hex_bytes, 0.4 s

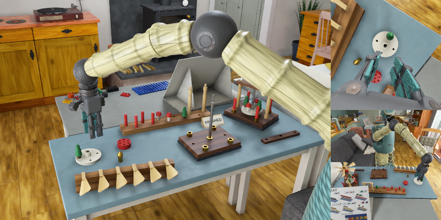R -259 601 1021, 0 100 1, -56 0 83, 36. Base. Camera 705, 1 45 89, 100 -1 0

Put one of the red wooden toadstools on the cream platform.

35D8517AF80A8048AEAD2800800800
